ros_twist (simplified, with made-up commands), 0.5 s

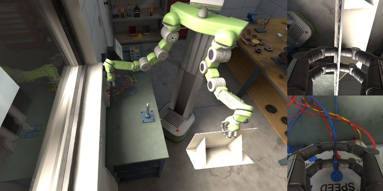R 505 -488 176, 3 -3 -100, 72 70 1, 0, tips 19 -7 130, 18 6 129, -18 10 129, -18 -11 129. L 366 492 280, 0 1 -100, 70 72 1, 0, tips 18 13 129, 18 -2 128, -18 -2 129, -18 13 129. Base. Camera 1071 376 1250, -48 -41 -78, -64 77 -1

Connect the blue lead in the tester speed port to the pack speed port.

right_twist: {linear: {x: 0.020, y: -0.018, z: 0.006}, angular: {x: -0.01, y: -0.01, z: 0.00}}
right_gripper: {position: 0.000}
right_thumb: {thumb_x: 0.000, thumb_y: 0.000, thumb_z: 0.000}
right_index: {index_x: 0.000, index_y: 0.000, index_z: 0.000}
right_middle: {middle_x: 0.000, middle_y: 0.000, middle_z: 0.000}
right_ring: {ring_x: 0.000, ring_y: 0.000, ring_z: 0.000}
left_twist: {linear: {x: 0.000, y: 0.000, z: 0.000}, angular: {x: 0.00, y: 0.00, z: 0.00}}
left_gripper: {position: 0.000}
left_thumb: {thumb_x: 0.000, thumb_y: 0.000, thumb_z: 0.000}
left_index: {index_x: 0.000, index_y: 0.000, index_z: 0.000}
left_middle: {middle_x: 0.000, middle_y: 0.000, middle_z: 0.000}
left_ring: {ring_x: 0.000, ring_y: 0.000, ring_z: 0.000}
cmd_vel: {linear: {x: 0.000, y: 0.000}, angular: {z: 0.000}}
